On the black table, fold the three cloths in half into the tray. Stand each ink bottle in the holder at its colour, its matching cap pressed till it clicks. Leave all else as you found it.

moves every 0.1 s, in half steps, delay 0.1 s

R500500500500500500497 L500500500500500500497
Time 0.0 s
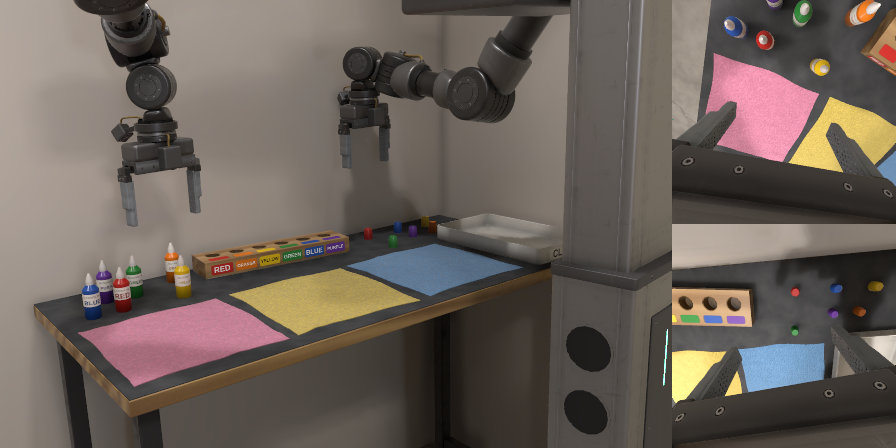C514 R513564644500600500571500571110e567526593 L425568542500600500571500570110e428473487

R501500499 L503498500500504500500
R504502498500502500494 L507498501500512500494
R507502498 L509496502500518500500
R508504497500502500496 L510496504500522500496
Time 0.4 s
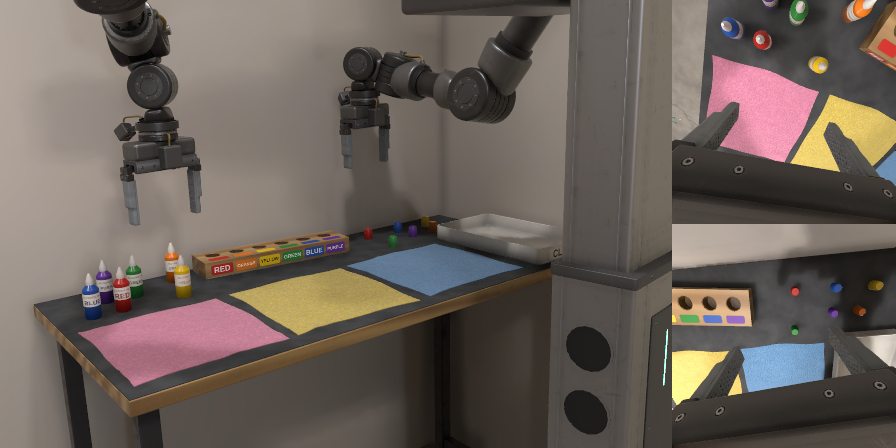C514 R514564644500600500571500570104e567526593 L425568542500600500575500566104e428473487

R508504497500504500500 L511496502500524500500
R507504495500504500497 L513496504500526500497
R508504497 L513494504500526500500
R510504495500502500496 L514494505500528500496
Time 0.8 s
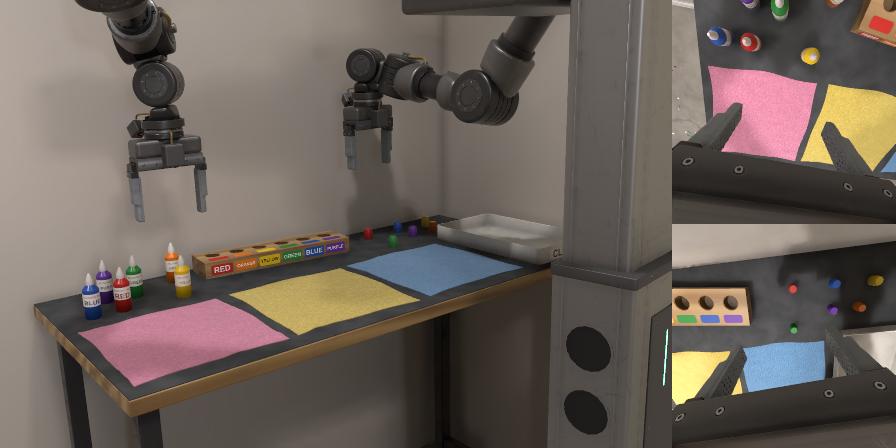C514 R515565643500600500573500568097e569527592 L428567543500600500585500552097e428472488

R510504495500504500500 L514494505500530500500
R510504495500506500497 L516494504500532500497
R510504495 L517494505500534500500
R513506495500504500497 L517494505500534500497
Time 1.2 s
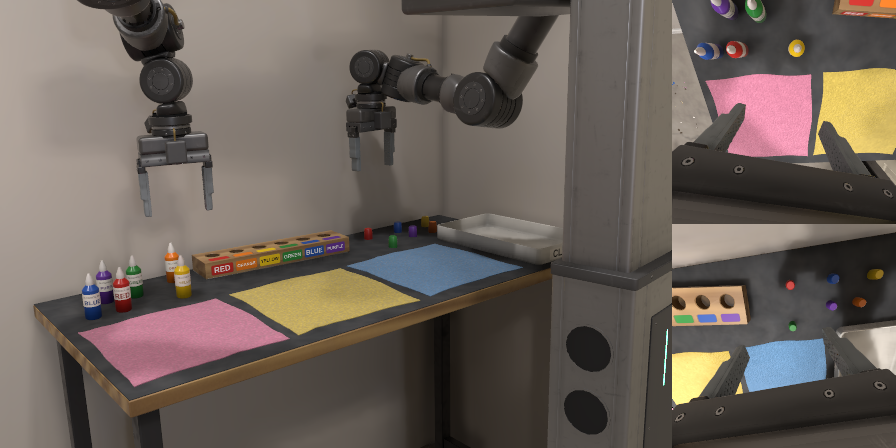C514 R517566642500600500575500566090e570528590 L431566543500600500595500532090e428471489

R513506495500504500500 L517494505500536500500
R511506497500504500496 L517494505500536500496
R513504495500504500500 L519494506500538500500e499488513
R513506495500504500497 L519492506500538500497
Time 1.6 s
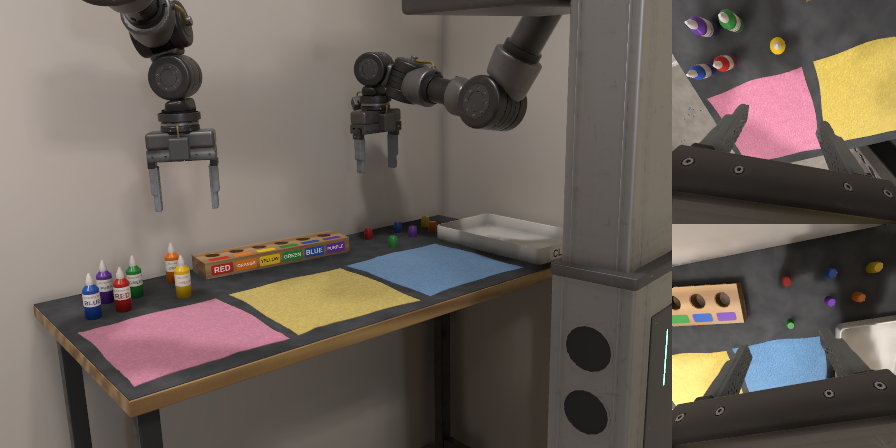C514 R520567641500600500577500564083e572529589 L434565545500600500600500506083e428470490

R511506494500504500500 L519492506500538500500
R511506494500506500496 L519492503500538500496
R512506492500506500500 L517492505500540500500
R514506494500504500497 L519494506500540500497
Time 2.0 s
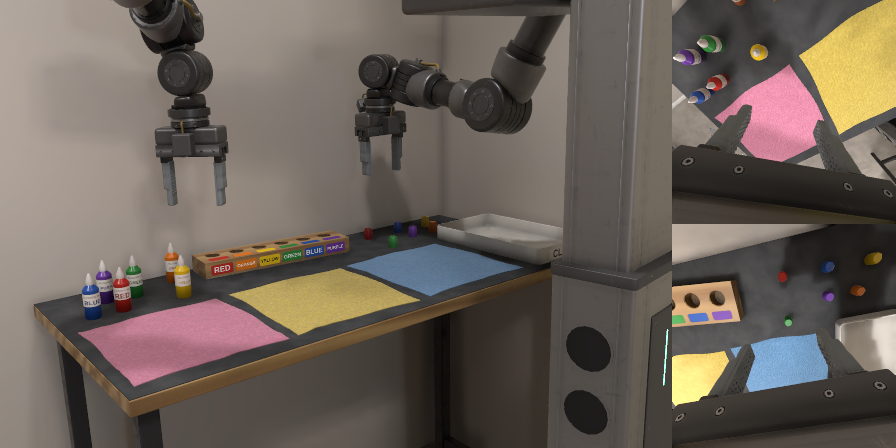C514 R522569640500600500579500561076e574531587 L438563546500600500598500478076e428468492

R513506495500504500500 L520494505499540499500
R511504497500504500497 L520494505499538499497
R513506495500506500500 L519492506500538500500
R514506494500506500496 L519492506500538500496
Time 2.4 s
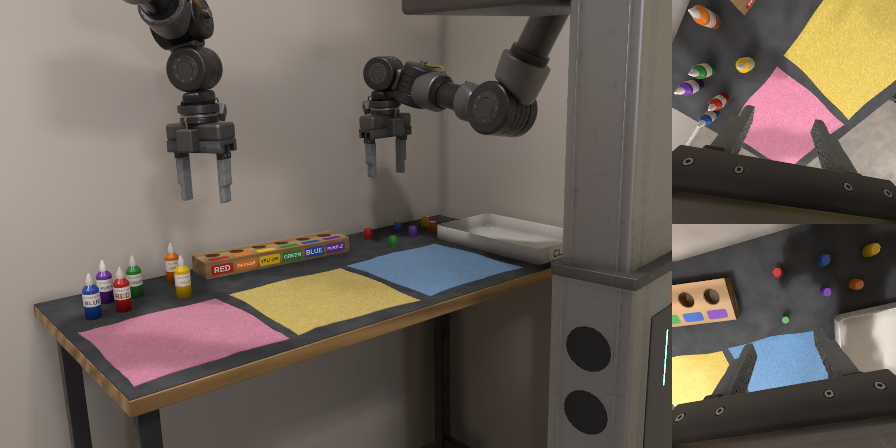C514 R525570639500600500581500559070e576532585 L442562547500600500587500452070e428467494

R514506494500504500500 L517492505500538500500e501486514
R513504495500504500497 L520494505500538500497
R510506495500504500500 L519494506500538500500
R510506495500504500496 L517494505500536500496
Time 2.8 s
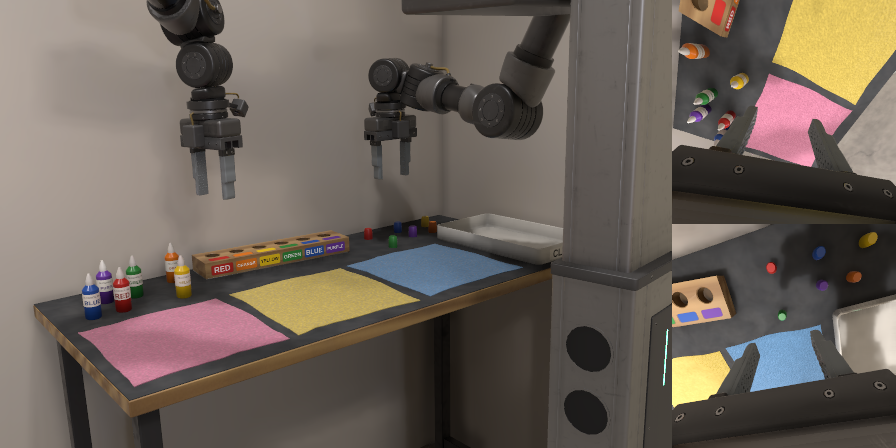C514 R527571638500600500583500556063e578533583 L446561548500600500571500429063e428465497

R511506494500504500500 L516494504500534500500
R513504495500504500497 L516494504500534500497
R510504495500504500500 L516494504500534500500
R510504495500504500497 L516494504500530500497
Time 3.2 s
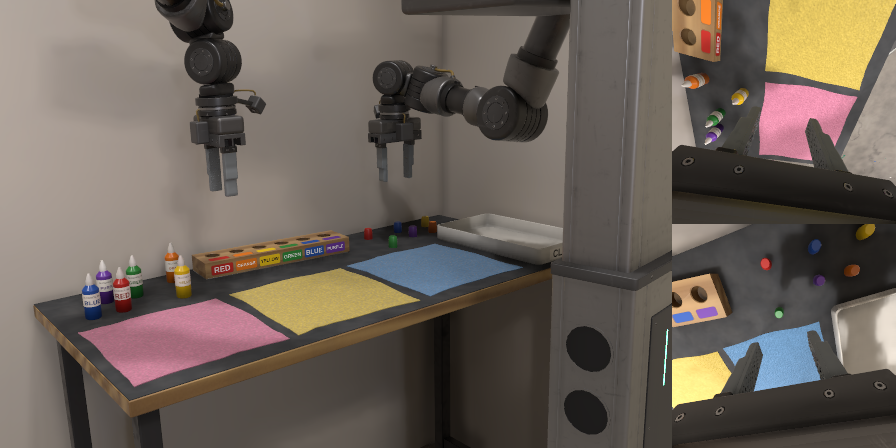C514 R530572637500600500584500554056e580534582 L449559549500600500550500414056e429463499

R510506495500504500500 L514494505500528500500
R508504497500504500496 L513494504500528500496
R508504497 L513496504500526500500
R508504497500502500497 L511496502500524500497
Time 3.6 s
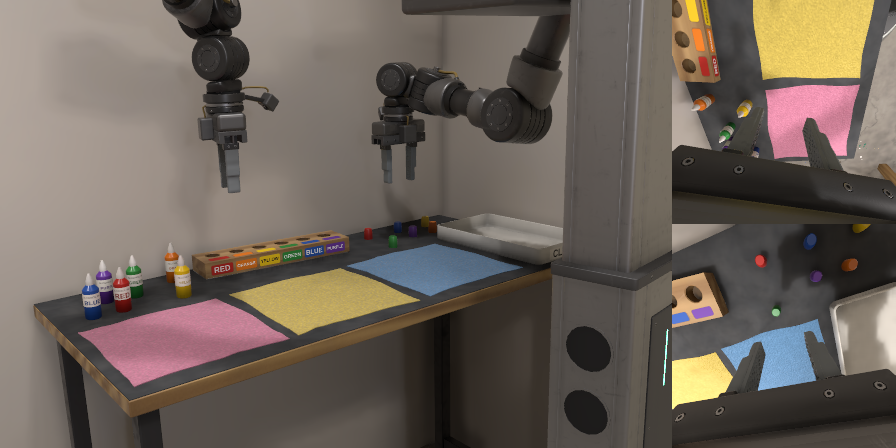C514 R531573636500600500586500551049e581535580 L452558550500600500531500405049e429462501

R508504497500502500500 L510496504500522500500
R506502497500504500500 L509496502500520500500
R504502498 L507498501500514500500
hold
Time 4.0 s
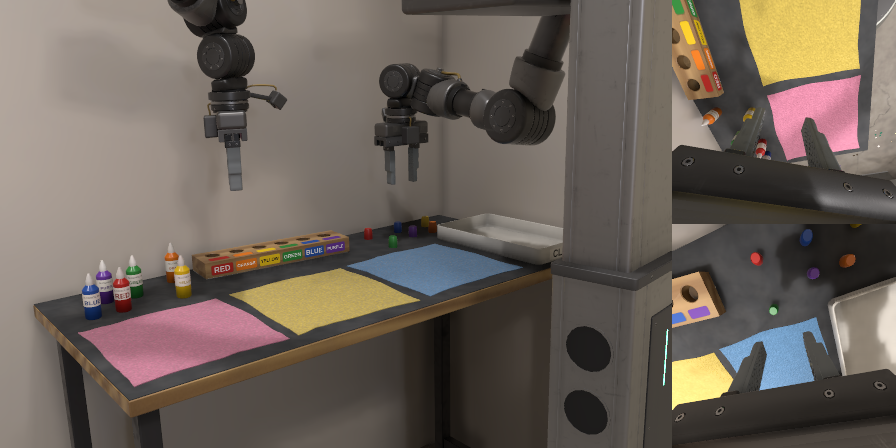C514 R533574635500600500587500549046e582535579 L454558550500600500516500401046e429462502

hold
hold
B500500502
B500500509
B500500519
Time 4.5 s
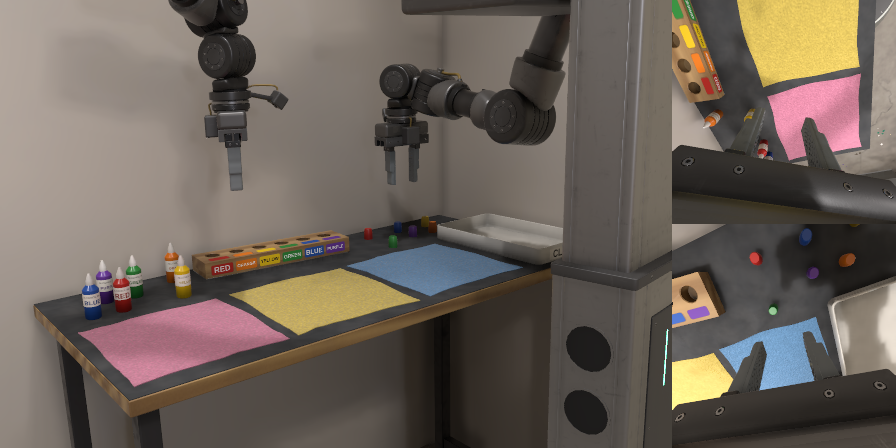C514 R533574635500600500587500549046e582536579 L455558550500600500515500401046e429462502

B500500528
R497498497 B500500536
B500500544
L500500497 B500500552
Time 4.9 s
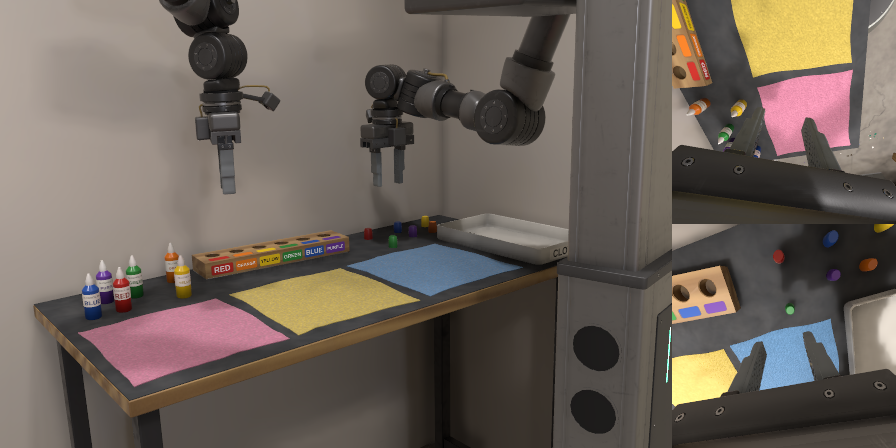C514 R523574631500600500583500556046e577536580 L451558541500600500523500403046e430462491

R500500497 B500500559
B500500564
R500500497500498500500 B500500570
L500500497 B500500573
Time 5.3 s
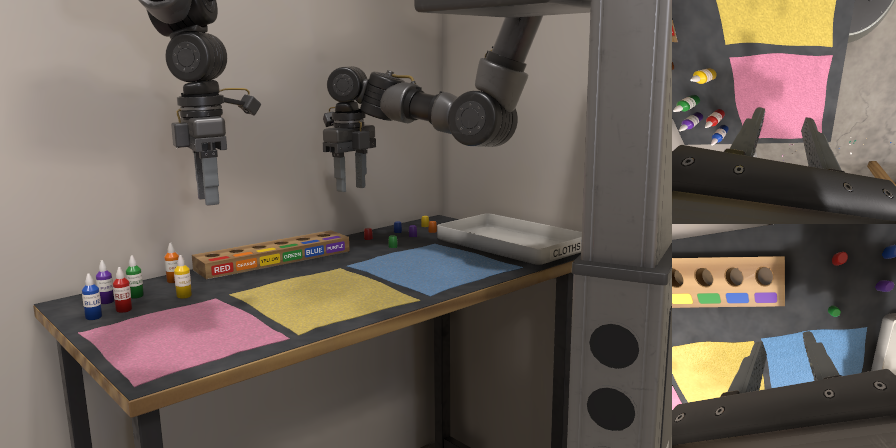C514 R501574620500600500572500570046e564536578 L447558518500600500540500408046e435462465

B500500576
B500500580
R500498500 B500500581
B500500582
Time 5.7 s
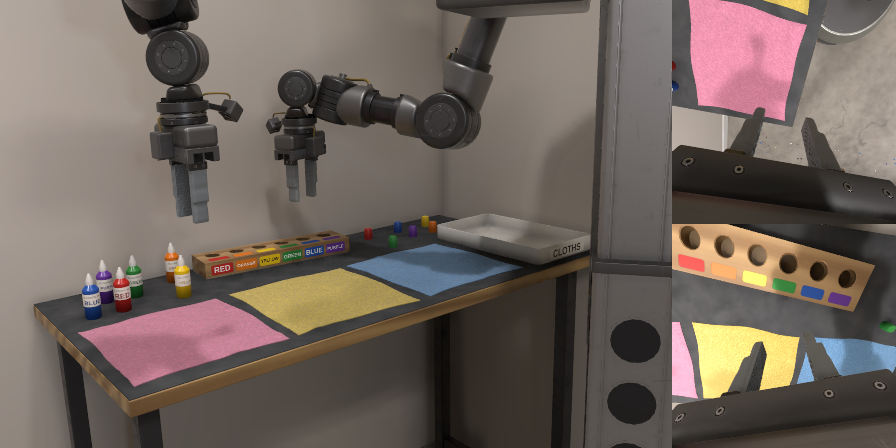C514 R477574599500600500553500585046e547536573 L448558488500600500560500420046e448462434

B500500581
B500500578
B500500576
L501498501 B500500572
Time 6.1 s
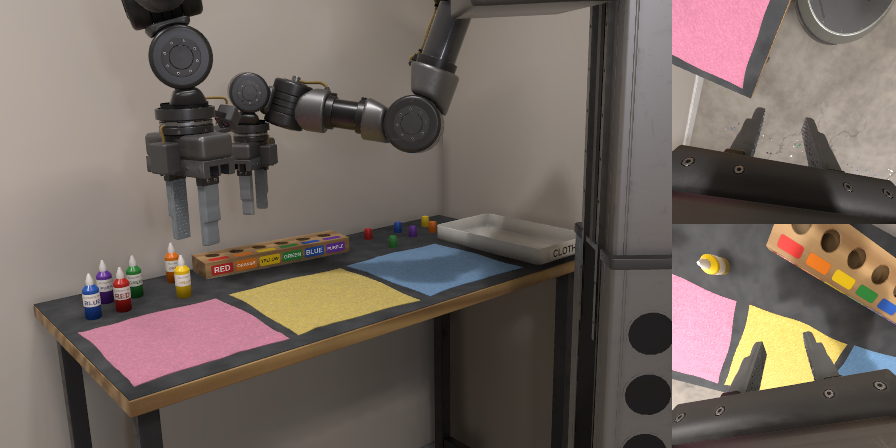C514 R457574572500600500531500595046e531535564 L456558457500600500578500437046e470462404

B500500568
B500500561
B500500556
B500500549
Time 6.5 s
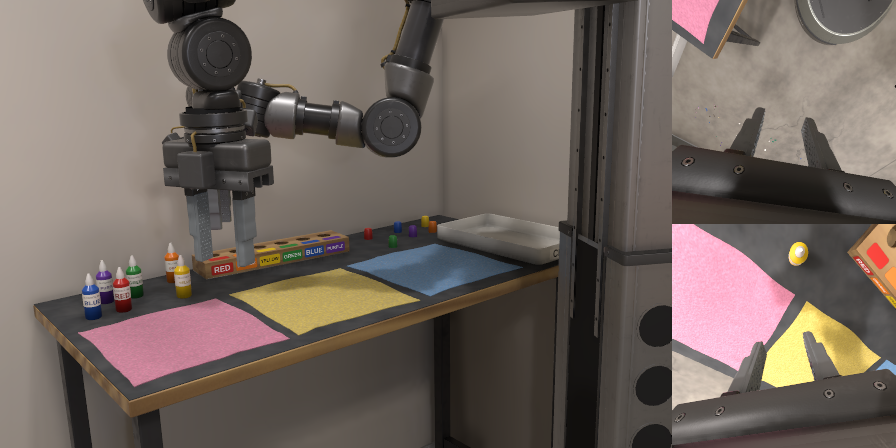C514 R446574546500600500510500599046e520535554 L469558433500600500589500454046e493462384

R500500503 L499500501 B500500540
B500500532
B500500523
R500500503 L499498504 B500500514
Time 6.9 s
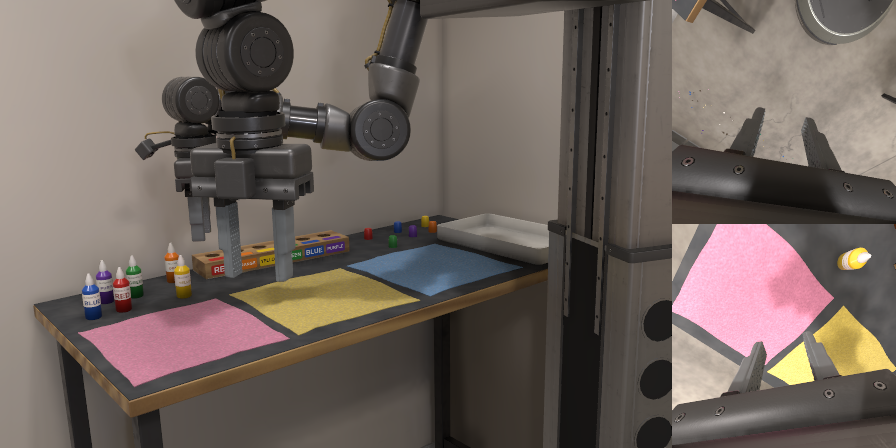C514 R442574528500600500497500600046e514535546 L479558419500600500594500466046e509462375

R502500504500502500500 Le496490502
hold
L499500501
hold
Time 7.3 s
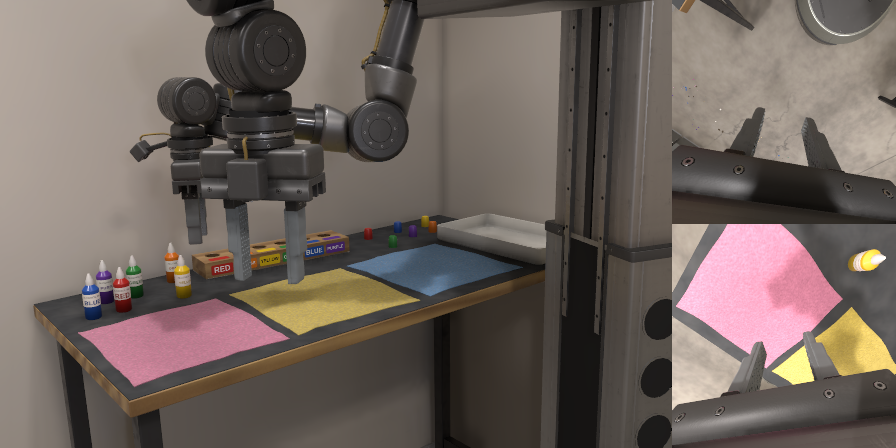C514 R442574526500600500496500600046e514536545 L481557417500600500595500469046e512461373

R499500499
hold
R500500500
hold
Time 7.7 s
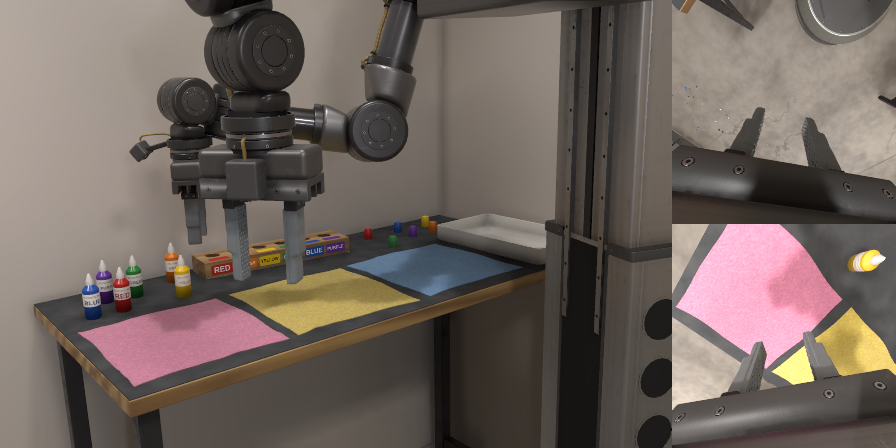C514 R441574526500600500496500600046e514536545 L481558418500600500595500469046e512461373

hold
R499498499
R496494496500498503500
R488486492502494507500
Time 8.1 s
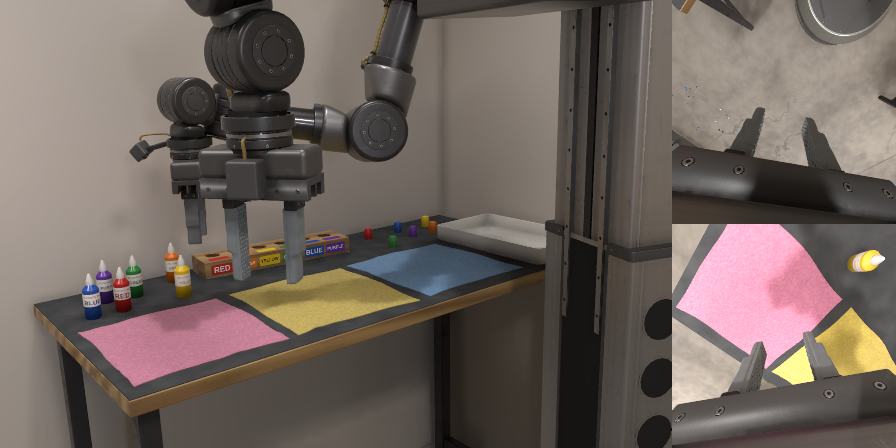C514 R441574526500600500496500600046e514536545 L481557418500600500595500469046e512461374

R481478485502490513500
R472468477502486518500
R467458467504480522500
R464448459504476525500
